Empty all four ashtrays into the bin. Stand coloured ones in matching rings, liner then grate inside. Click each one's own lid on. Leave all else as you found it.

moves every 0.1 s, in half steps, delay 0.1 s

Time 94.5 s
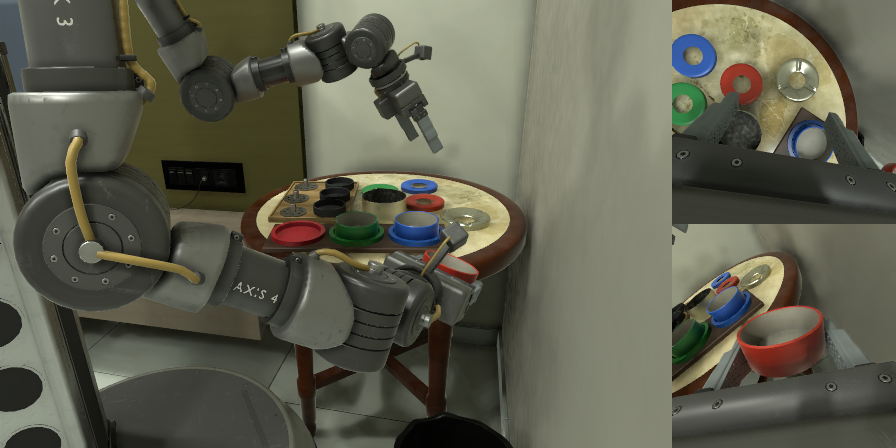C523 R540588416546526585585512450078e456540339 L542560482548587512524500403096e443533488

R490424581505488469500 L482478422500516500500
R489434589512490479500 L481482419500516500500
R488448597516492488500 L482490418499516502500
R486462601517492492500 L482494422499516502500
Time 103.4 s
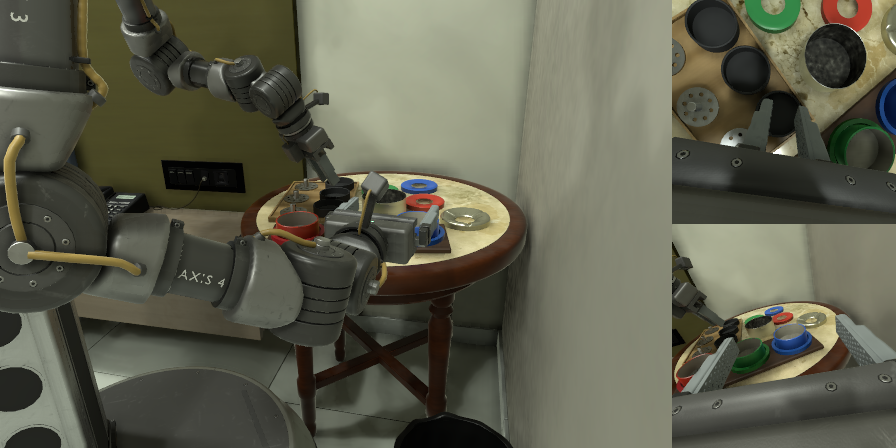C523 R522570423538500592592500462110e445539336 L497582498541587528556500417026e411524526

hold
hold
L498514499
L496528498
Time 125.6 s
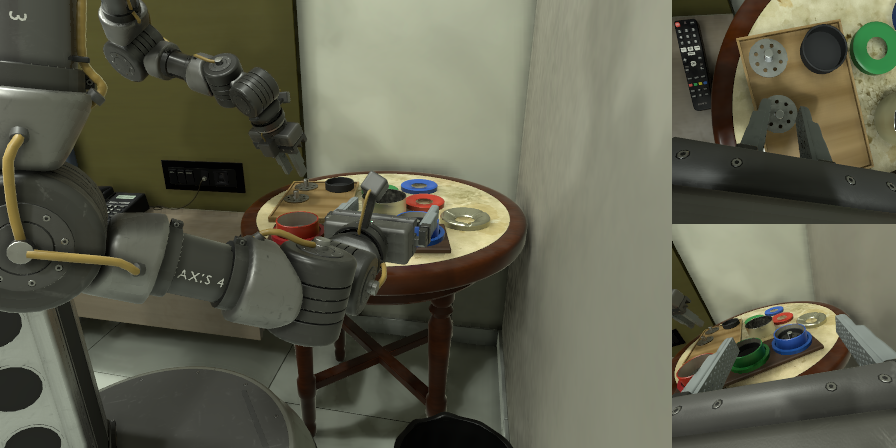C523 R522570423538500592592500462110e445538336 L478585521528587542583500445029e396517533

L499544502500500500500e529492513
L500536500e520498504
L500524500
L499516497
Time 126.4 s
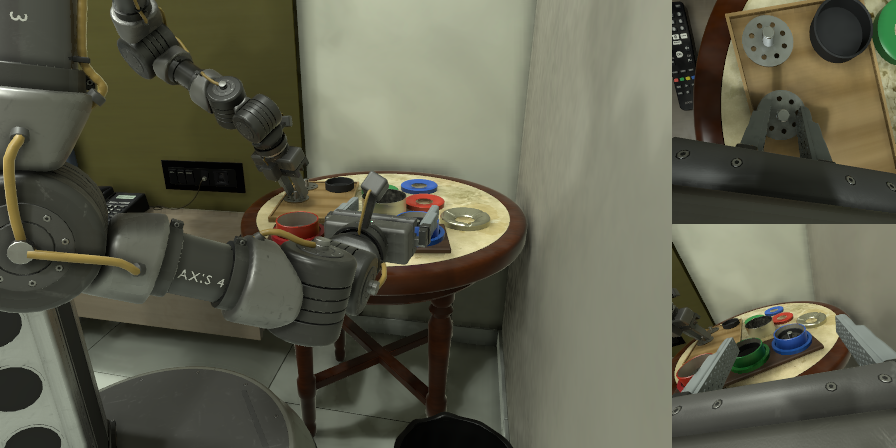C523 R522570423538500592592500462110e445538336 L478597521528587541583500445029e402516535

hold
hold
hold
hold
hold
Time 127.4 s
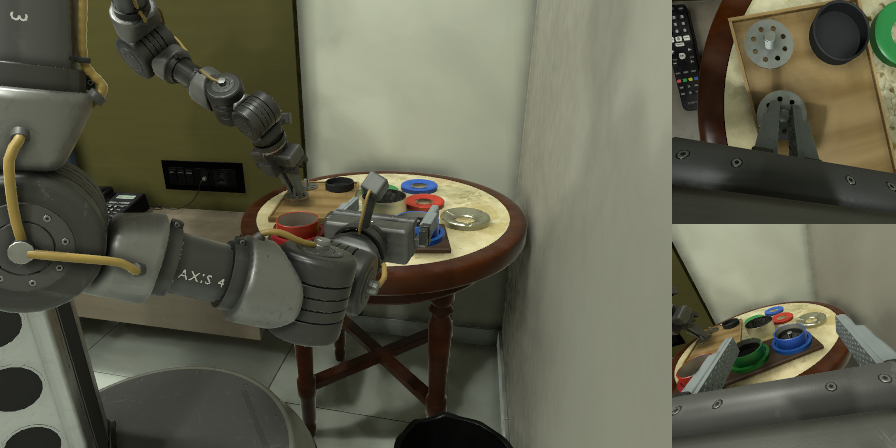C523 R522570423538500592592500462110e445538336 L477593521528587541583500444011e400516535

L525442459500518500500
L539456436500526500500
L548474421500532500500
L551488413500536500500
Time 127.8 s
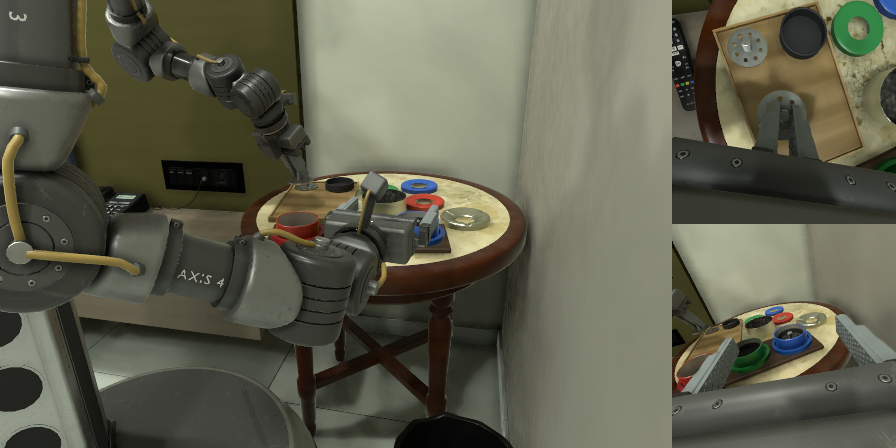C523 R522569423538500592592500462110e445538336 L483582511534587537574500433011e403518532

L551496413500538500500
L550500411500538500500
L549502410500536500500
L550502411500536500500
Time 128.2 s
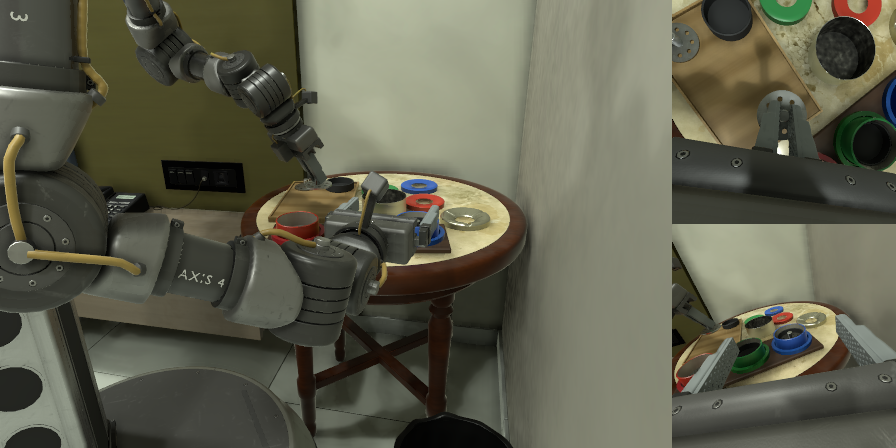C523 R522569423538500592592500462110e445538336 L494581493542587527553500415011e418520530

L550502413499536502500
L549502414497536501500e540526454
L545500419498534499500e538520458
L540500430500530500500e539512467
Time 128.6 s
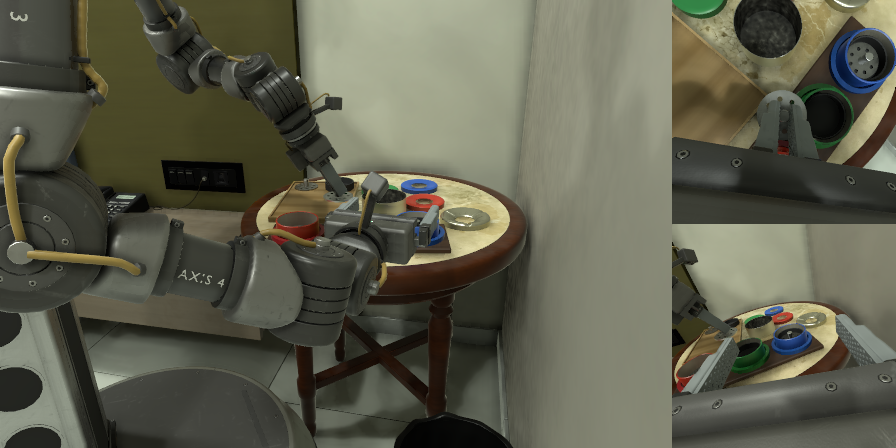C523 R522570423538500592592500462110e445538336 L503582477547587516533500405011e426524523

L529500449500520500500e529508474
L518500469498512499500
L506500485500506500500
hold
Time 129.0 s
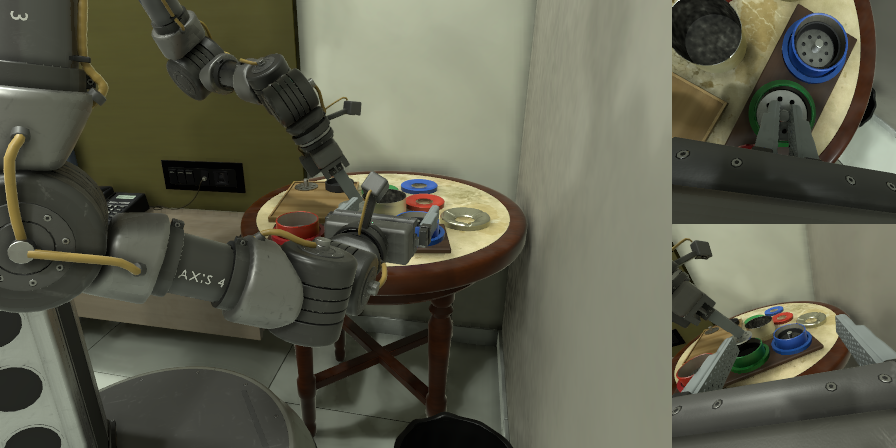C523 R522570423538500592592500462110e446538336 L510582465549587508516500401011e433526517

hold
hold
hold
L500514500
L500528500
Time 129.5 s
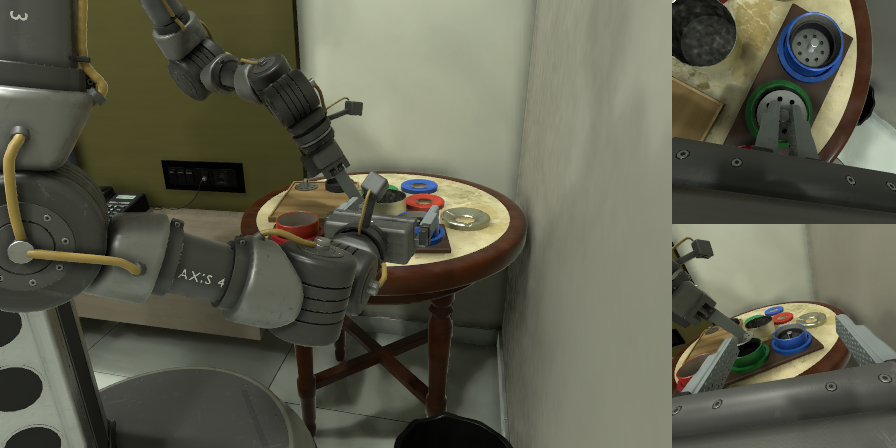C523 R522569423538500592592500462110e446538336 L510583464549587508516500401011e433526517

L502538501
L500540500
L498536499
L500528500
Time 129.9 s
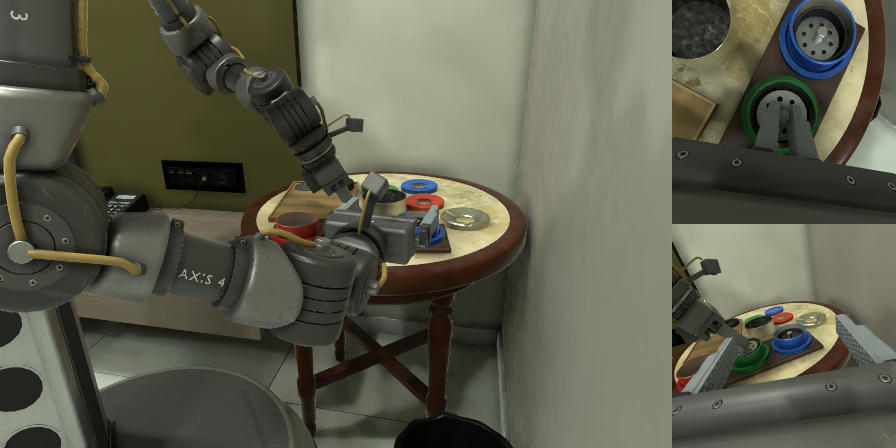C523 R522570423538500592592500462110e446538336 L510591465549587509516501401011e437523519

L500518500
L500512500498500499511
hold
hold
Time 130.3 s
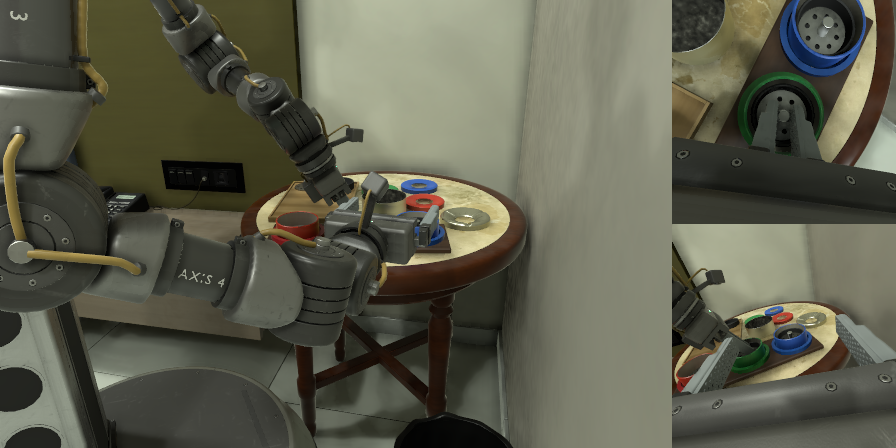C523 R522570423538500592592500462110e446538336 L510594465549587508516500401022e438523519

hold
L500498500
L500486500
L500468500
L499442502500498500500
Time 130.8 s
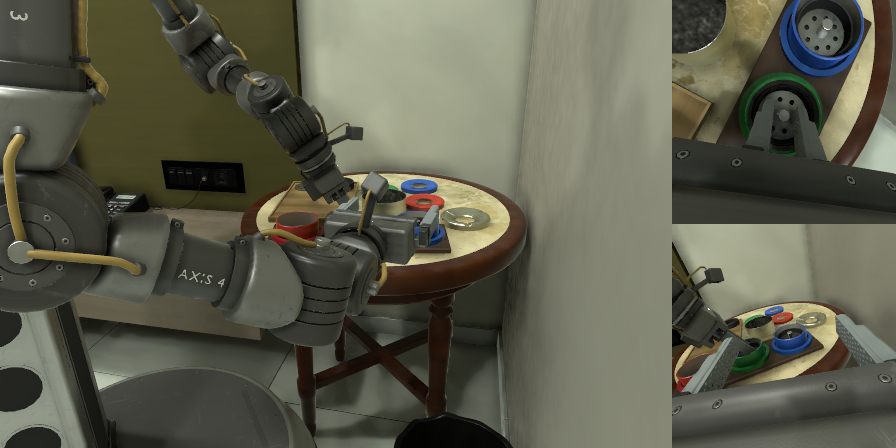C523 R522570423538500592592500462110e446538336 L510591465549587508516500401022e437523519

L497424512500496500504e455526482
L494436548502488501500e437530483
L491462586502478501500
L490486607500474500500
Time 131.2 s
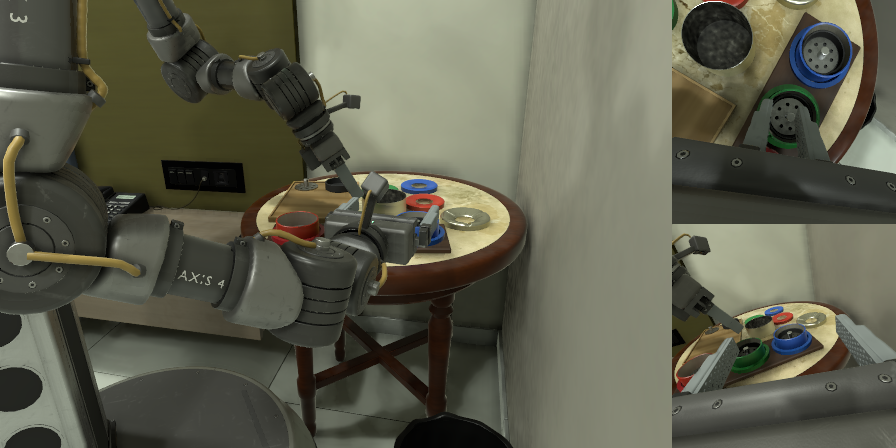C523 R522569423538500592592500462110e445539336 L509578474548587512525500403026e426528517

L489500613500472500500
L489506613500472500500
L488508611500472500500
L487508613502472501500
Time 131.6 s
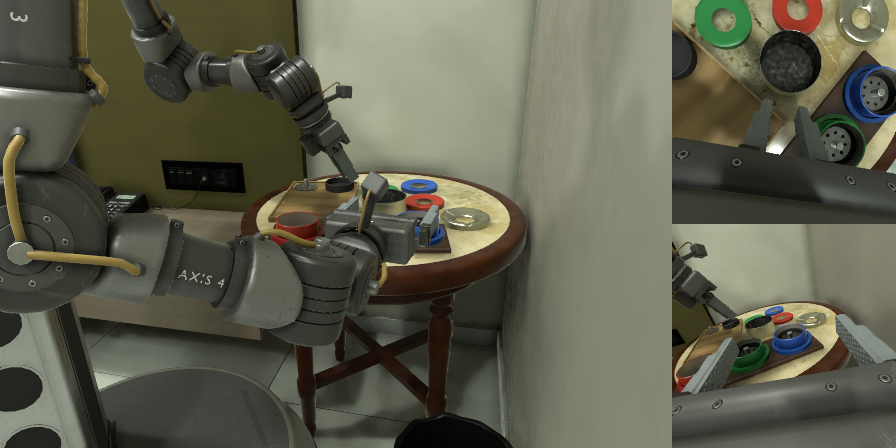C523 R522570423538500592592500462110e445539336 L507579497545587521543500410026e417526522

L487508613502470501500
L487510613500470500500
L489508609501472498500e479486519
L488508602501474498500
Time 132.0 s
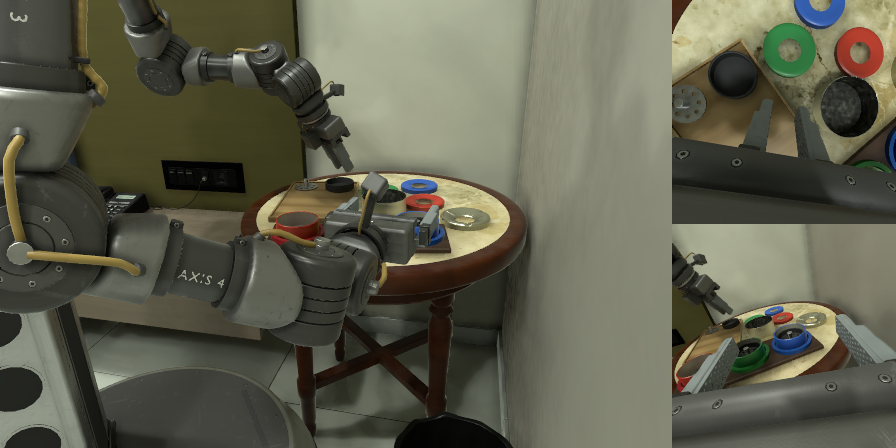C523 R522570423538500592592500462110e445538336 L504581521539587530561500421026e412523526

L489506594500476500500
L492504573502482501500
L495502546502490501500
L497502521500494500500
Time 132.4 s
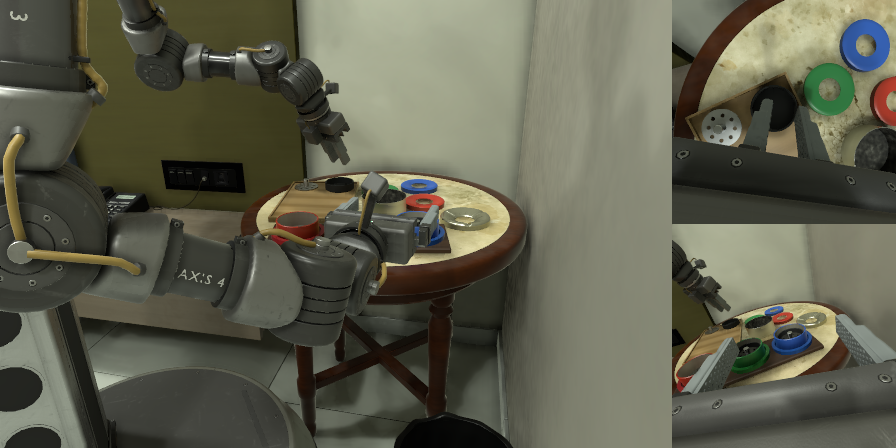C523 R522570423538500592592500462110e445538336 L502582536535587535571500430026e410521529

hold
hold
hold
hold
L498512499
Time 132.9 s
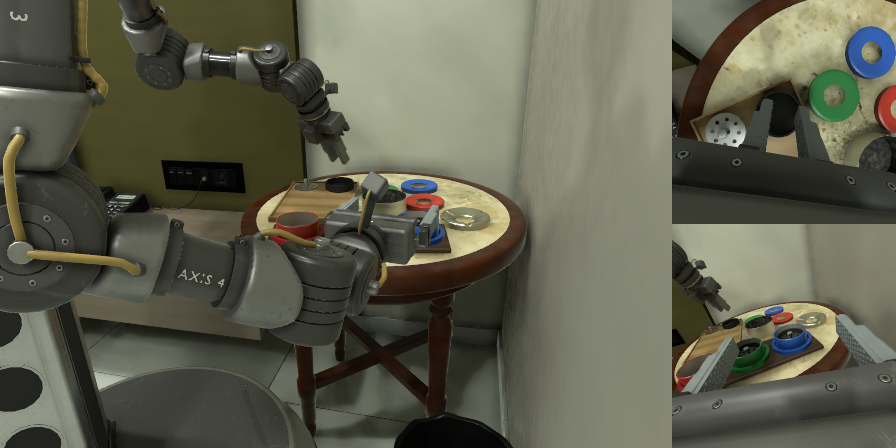C523 R522570423538500592592500462110e445538336 L502582537534587535572500430026e410521529

L496528498
L499544497
L500550500
L500546500
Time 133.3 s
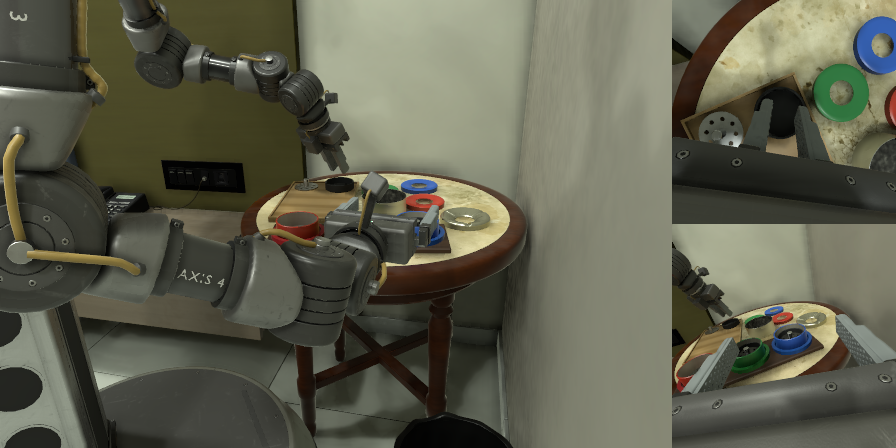C523 R522570423538500592592500462110e445538336 L502591537534587535572500431026e411520530

L498536499
L498526499
L500514500500502500514
L500506500
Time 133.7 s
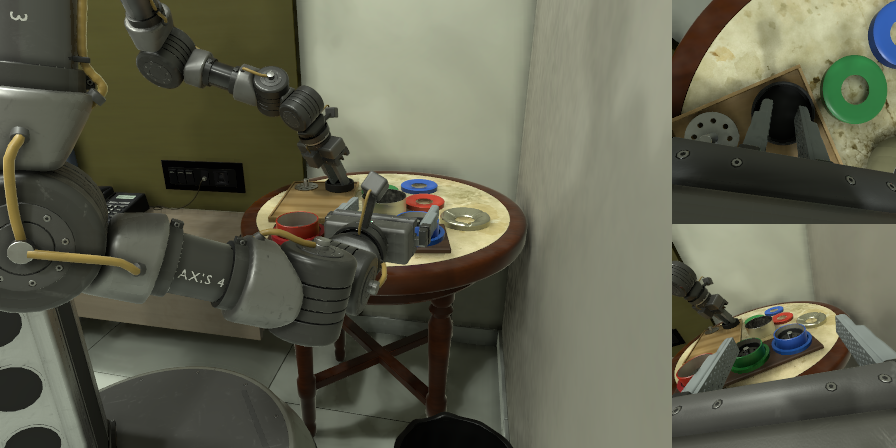C523 R522570423538500592592500462110e445538336 L502596537534587535572500430026e412521530

hold
L500500500
L500498500500500500507
L500486500
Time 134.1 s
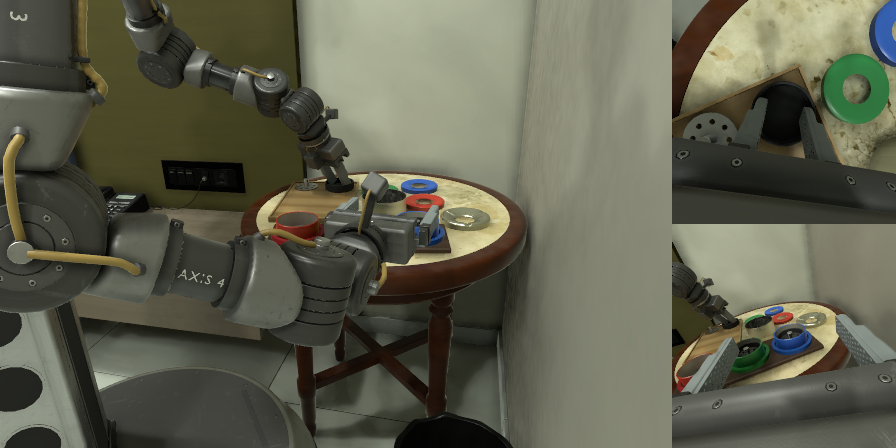C523 R522570423538500592592500462110e445538336 L502597537535587535571500430039e412521530

L499470497
L497448488500502500500
L492436473500504500500e481506494
L484442443500510500500e476512485
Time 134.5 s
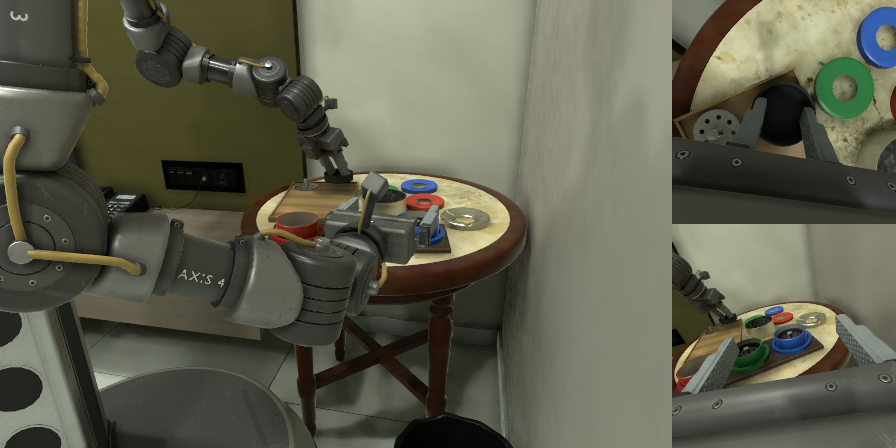C523 R522570423538500592592500462110e446538336 L501587534535587535570500429039e410520530

L478460416500514500500e475514482
L472480400502518501500e479508488
L470494395500518500500e487500499
L472500396500518500500
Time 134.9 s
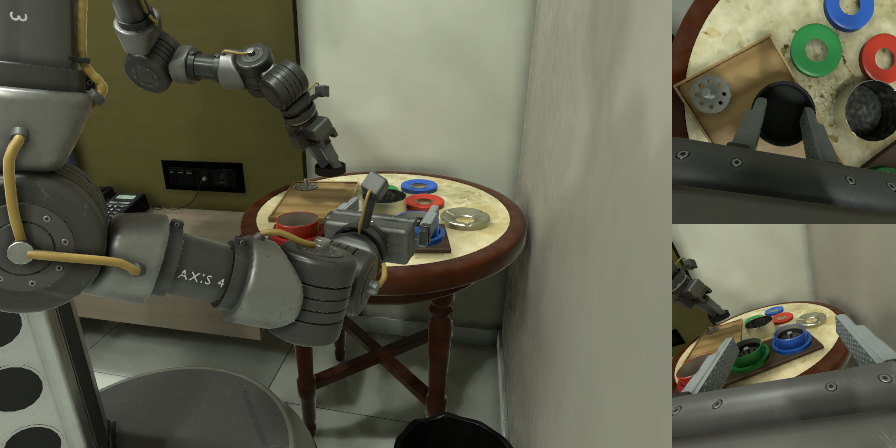C523 R522569423538500592592500462110e445538336 L496581515539587531561500421039e405522528

L474500395500518500500
L472502396500518500500
L472502400498518499500
L469504401499518502500
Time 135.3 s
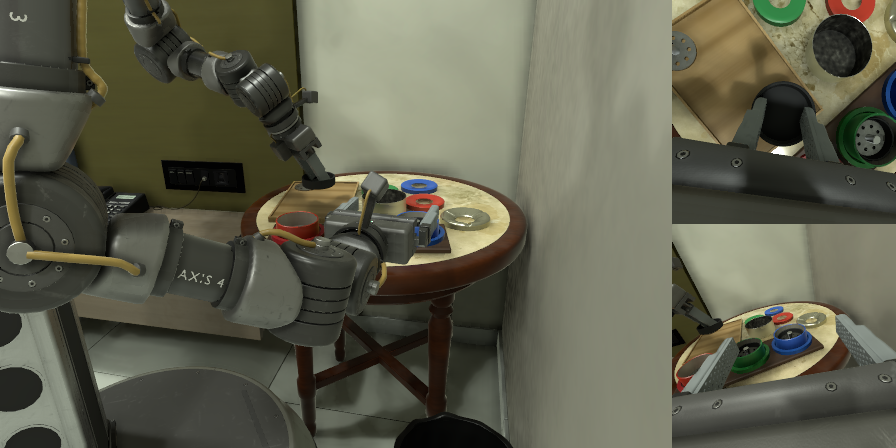C523 R522569423538500592592500462110e445539336 L490581493543586525551500414040e416516535

L470504399499516502500
L469504401499516502500
L473504412500516500500
L479504429500514500500
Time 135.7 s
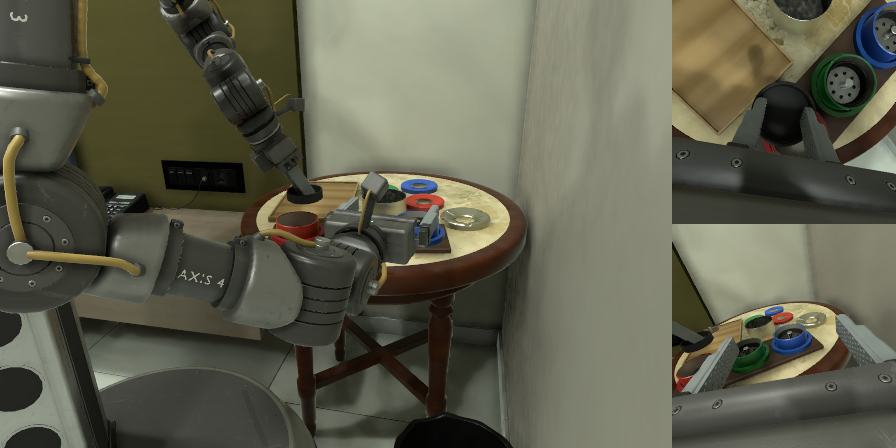C523 R522570423538500592592500462110e445539336 L484582474546587521541500409040e439511534

L484502451499510502500
L490502474
L496500489
hold
